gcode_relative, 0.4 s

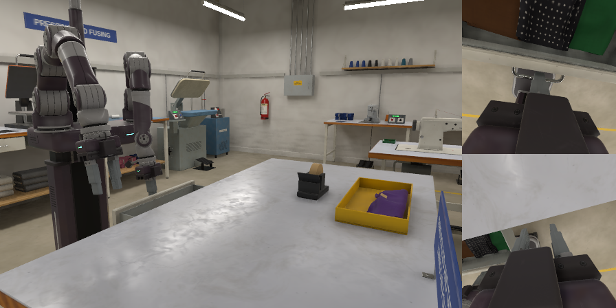R 563 -319 964, 20 0 -98, 0 -100 0, 44. L 320 34 801, 16 1 -99, 8 -100 0, 0. Base. Camera 1263 -772 1195, -57 80 -19, 82 58 0

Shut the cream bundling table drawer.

T2 G91 G1 X2.3 Y0.3 Z-1.1 A0.0 B-0.5 C0.0 S0.0
